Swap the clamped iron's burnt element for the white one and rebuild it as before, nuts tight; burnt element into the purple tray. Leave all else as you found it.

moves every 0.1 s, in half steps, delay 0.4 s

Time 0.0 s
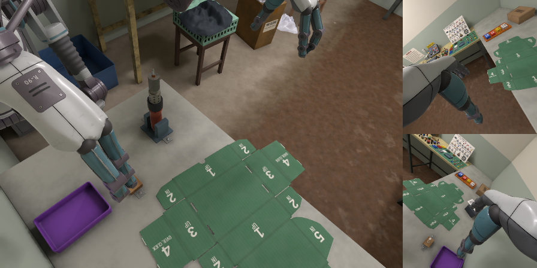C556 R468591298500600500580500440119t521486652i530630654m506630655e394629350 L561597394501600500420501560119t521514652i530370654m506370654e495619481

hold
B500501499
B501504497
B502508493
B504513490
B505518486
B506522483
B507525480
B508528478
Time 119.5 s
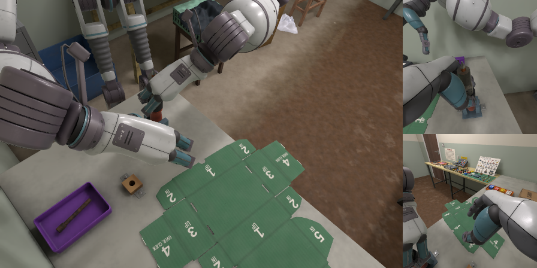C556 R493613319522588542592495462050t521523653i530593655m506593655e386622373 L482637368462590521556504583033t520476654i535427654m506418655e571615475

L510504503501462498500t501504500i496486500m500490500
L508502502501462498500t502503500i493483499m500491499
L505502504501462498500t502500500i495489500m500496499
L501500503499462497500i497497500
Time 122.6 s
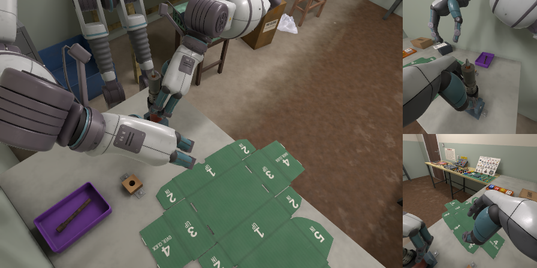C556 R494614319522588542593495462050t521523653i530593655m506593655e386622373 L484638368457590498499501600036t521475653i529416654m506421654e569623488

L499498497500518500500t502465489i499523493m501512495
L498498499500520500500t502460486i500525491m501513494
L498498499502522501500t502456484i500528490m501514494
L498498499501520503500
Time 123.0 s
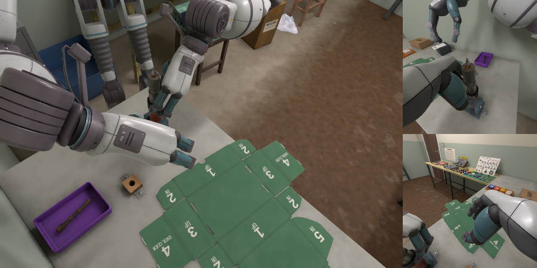C556 R494613319522588542593495462050t521523653i530593655m506593655e386622373 L485638368457590500503501600033t523474653i530417654m506422654e570622487

L498498499501516503500t499456484
L499500502500494500500
L499500502501490498500
hold
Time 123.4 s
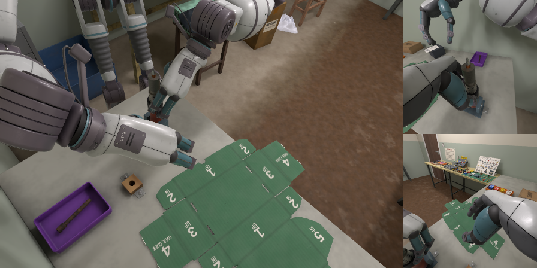C556 R494614318522588542593495462050t521523653i530593655m506593655e386622373 L485638368458590505516502599033t526473653i530418654m505423654e571619485

hold
hold
L500500500t499475493i499516495m501508497
Lt500498500i500502500m500501500
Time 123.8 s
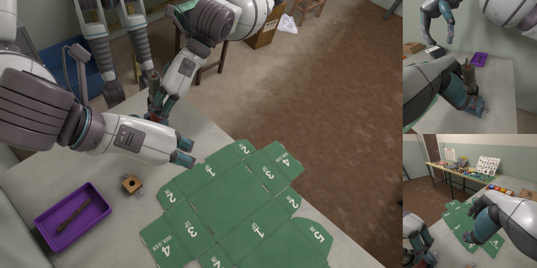C556 R494613319522588542593495462050t521523653i530593655m506593655e386622373 L485638368458591503512502599033t524473653i530418654m505422654e571620486

Lt500501500i500499500m500499500
L500500500502500501500
Lt499500500i500499500m500498500
L500498500m500498500
L506488500500500500500t500503499i500496500m500495500
L513474500t498504499i500491500m500489500
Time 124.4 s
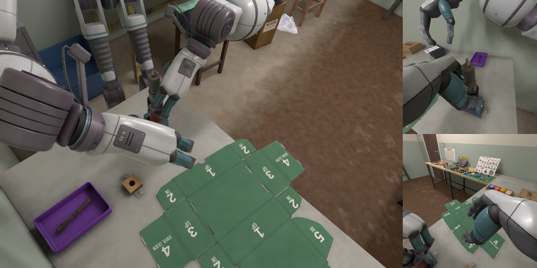C556 R494614318522588542593495462050t521523653i530593655m506593655e386622373 L485638368458591504513502599036t525476654i530416655m505422654e571620486

L526450498t497506499i500488499m500486500
L537432497t498506500i500488500m500486500
L552420494500498500500t498507500i499489500m500488500
L565422493t499508500i499490500m501489500
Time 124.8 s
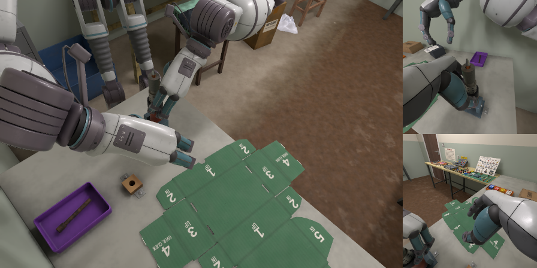C556 R494614319522588542593495462050t521523653i530593655m506593655e386622373 L485638368458591504512501599039t524477653i530414655m505419654e571620485

L578424491499498502500t499510500i500490500m501489500
L584430493499498502500t500509500i500491500m500490500
L580440494501498503500i500495500
L571448493501498503500i500499500
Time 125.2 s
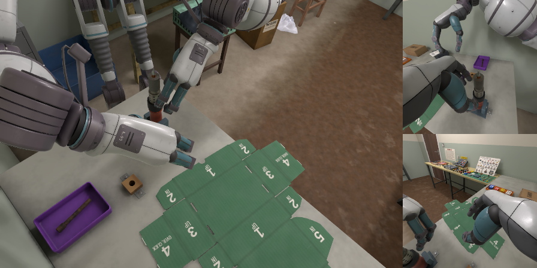C556 R494613318522588542593495462050t521523653i530593655m506593655e386622373 L492625367458591504512501599062t522484653i530400654m505403654e576614484

L552462494
L537474495500498500500
L518488497
hold
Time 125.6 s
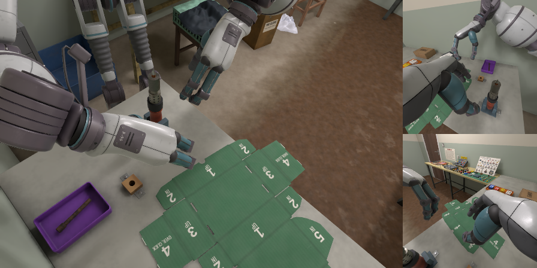C556 R494614319522588542593495462050t521523653i530593655m506593655e386622373 L508611366457590503510502599084t521494653i530389654m506390654e582605486

hold
hold
hold
hold
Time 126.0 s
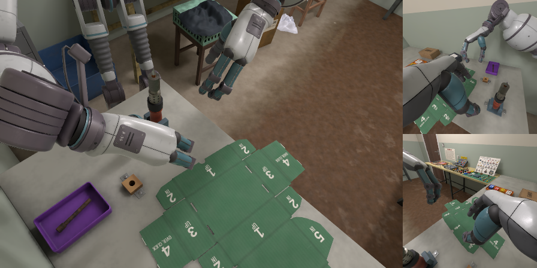C556 R494614319522588542593495462050t521523653i530593655m506593655e386622373 L516605365456590503509501600085t521495653i530389654m505390654e585601487

hold
hold
hold
hold
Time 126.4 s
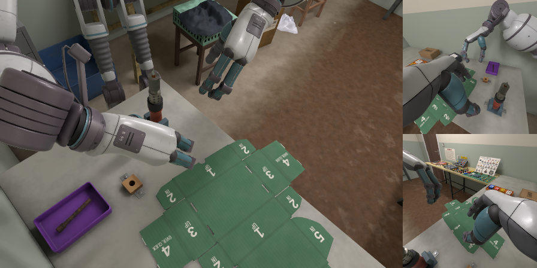C556 R494613319522588542593495462050t521523653i530593655m506593655e386622373 L516605365456590503509501600085t521495653i530389654m505390654e585601487

hold
hold
hold
hold
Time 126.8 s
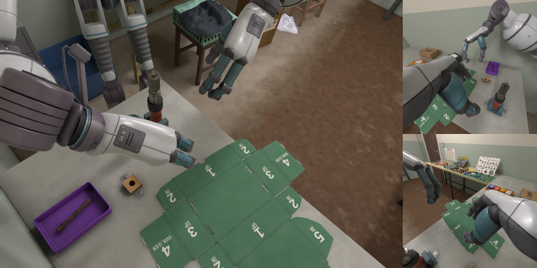C556 R494613319522588542593495462050t521523653i530593655m506593655e386622373 L516605365456590503509501600085t521495653i530389654m505390654e585601487

done
